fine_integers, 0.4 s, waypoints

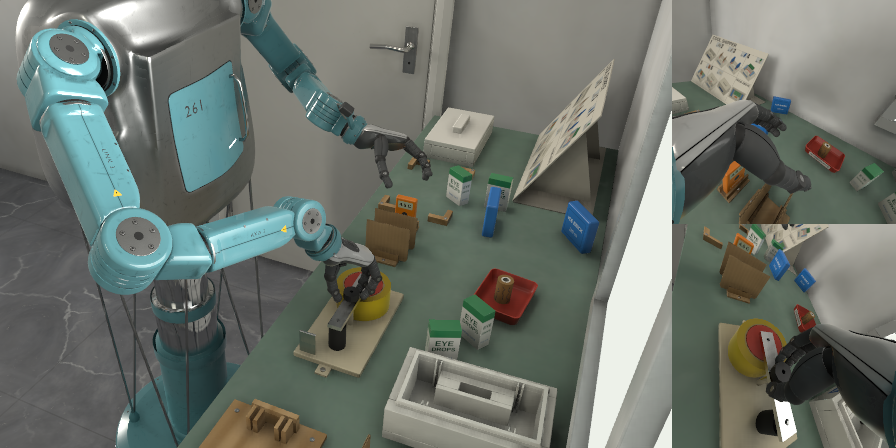R 435 -54 87, 0 -2 -100, 68 73 -1, 31, tips 15 24 124, 24 69 125, 6 70 126. L 443 222 193, 65 -50 -57, -61 -79 0, 79, tips 15 0 125, 21 -94 126, 4 -94 126. Base. Camera 774 -898 846, -33 76 -56, 91 41 2
43515,-5388,8661,11530,29143,-223,3105,1546,2352,12392,2403,6873,12463,614,7041,12579,44270,22197,19292,24124,-8267,12530,7931,1525,32,12469,2074,-9404,12586,392,-9392,12577,0,0,0

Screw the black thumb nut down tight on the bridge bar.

43678,-5327,8812,1933,31369,-138,3302,1549,2265,12391,2402,6947,12463,614,7082,12529,44269,22227,19297,24124,-8312,12529,7935,1531,22,12472,2070,-9423,12583,396,-9412,12578,20,74,3
